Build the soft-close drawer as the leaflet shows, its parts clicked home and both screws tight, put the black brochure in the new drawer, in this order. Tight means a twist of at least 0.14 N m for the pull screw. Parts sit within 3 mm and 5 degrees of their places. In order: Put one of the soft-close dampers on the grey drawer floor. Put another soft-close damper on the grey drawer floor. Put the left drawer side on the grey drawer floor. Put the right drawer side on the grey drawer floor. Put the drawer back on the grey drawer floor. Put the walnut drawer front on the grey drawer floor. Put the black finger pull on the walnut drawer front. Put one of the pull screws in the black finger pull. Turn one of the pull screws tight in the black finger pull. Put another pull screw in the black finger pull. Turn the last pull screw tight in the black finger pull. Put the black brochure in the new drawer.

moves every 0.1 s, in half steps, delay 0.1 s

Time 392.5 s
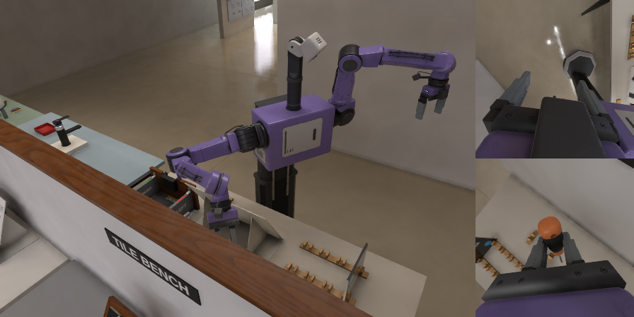C534 R483712425512587452403500475033e432683520 L689668559500600499409500459094e608610580

R486622504548464518500
R486626504550462522500
R482626506549462525500
R482624506547462528500
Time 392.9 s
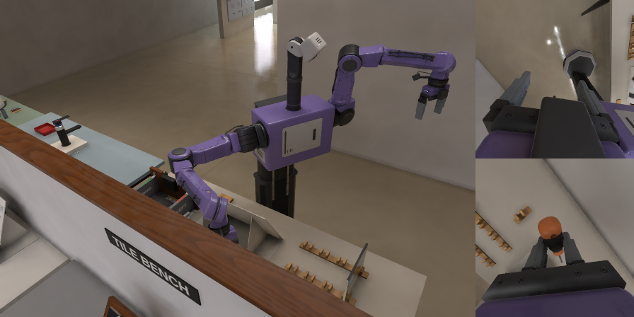C534 R480735426509598482411500454033e439678509 L689668559500600499409500459094e608610580

R479622503544462532500
R478620501543462533500
R478618501540462537500
R478616499537462539500
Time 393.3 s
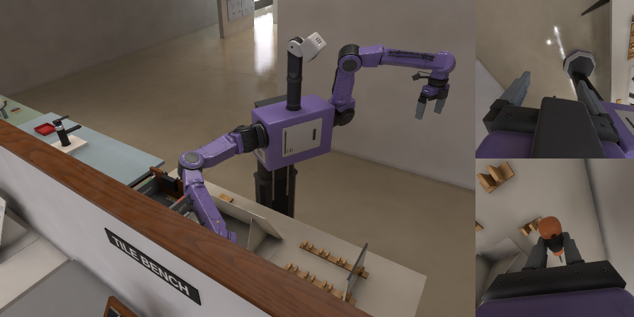C534 R477757426491599511425500434033e455676492 L689668559500600499409500459094e608610580

R480610498530466536500
R483602498524472530500
R488584500514482520500
R495566499506490510500
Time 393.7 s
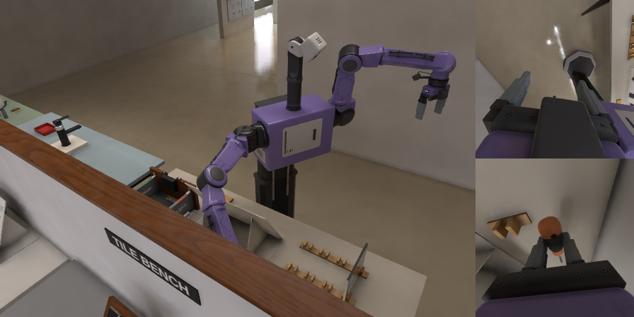C534 R473777426467591526440501420033e474686482 L690668559500600500409500459094e608610580

R497538499
hold
hold
hold
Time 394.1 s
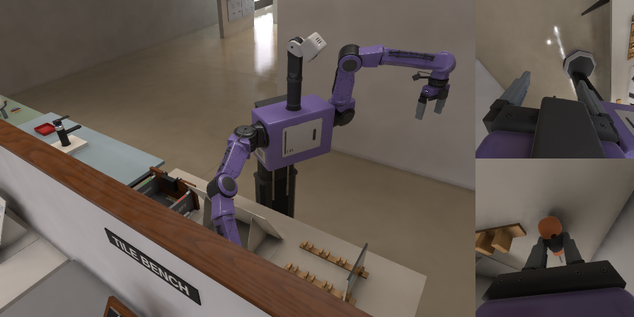C534 R473784426464590526442500419033e476690481 L689668559500600500409500459094e608610580

hold
hold
R500500500501500502500
R500504500
R500512500
